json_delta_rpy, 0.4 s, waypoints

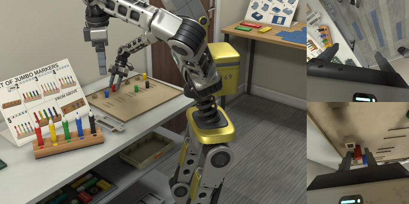R 365 -586 33, 38 37 -85, -71 71 0, 40. L 390 259 517, 0 0 -100, 0 100 0, 110. Base. Camera 361 1324 935, -10 -88 -47, -99 14 -4

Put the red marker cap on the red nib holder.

{"right": {"position": {"x": 0.4, "y": 0.2, "z": 0.1}, "rotation": {"roll": 0.2, "pitch": 0.5, "yaw": 0.0}, "grip": 0.00}}
